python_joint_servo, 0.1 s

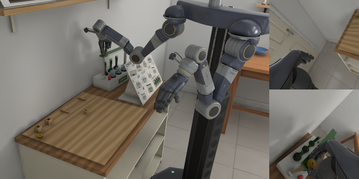R joints 67 50 -16 70 -27 -111 72, 257 -694 276, 0 0 -100, -75 -66 0, 21, tips 14 28 124, 23 64 126, 6 64 125, -10 42 56, -22 42 51. L joints -13 26 1 126 -8 -115 5, 429 146 325, 0 0 -100, -100 0 0, 96, tips 15 12 123, 21 -106 124, 4 -106 125, -13 -107 122, -28 -104 102. Torso joints 776. Base. Camera 1089 778 835, -54 -71 -45, -81 59 5
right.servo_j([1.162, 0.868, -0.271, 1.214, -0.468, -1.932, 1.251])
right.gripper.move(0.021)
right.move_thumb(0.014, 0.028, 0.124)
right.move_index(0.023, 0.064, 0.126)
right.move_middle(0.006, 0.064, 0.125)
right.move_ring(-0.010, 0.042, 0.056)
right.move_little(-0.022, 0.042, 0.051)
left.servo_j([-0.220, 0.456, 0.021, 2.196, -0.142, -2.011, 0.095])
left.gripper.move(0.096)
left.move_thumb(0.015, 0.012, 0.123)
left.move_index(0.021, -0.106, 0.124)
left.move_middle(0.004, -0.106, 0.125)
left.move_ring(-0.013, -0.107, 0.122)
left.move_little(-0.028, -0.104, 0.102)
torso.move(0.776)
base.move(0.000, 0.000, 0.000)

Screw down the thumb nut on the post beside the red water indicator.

right.servo_j([1.161, 0.870, -0.271, 1.209, -0.466, -1.931, 1.250])
right.gripper.move(0.006)
right.move_thumb(0.016, 0.035, 0.123)
right.move_index(0.023, 0.061, 0.125)
right.move_middle(0.006, 0.062, 0.124)
right.move_ring(-0.011, 0.042, 0.056)
right.move_little(-0.022, 0.042, 0.052)
left.servo_j([-0.220, 0.456, 0.021, 2.194, -0.141, -2.010, 0.096])
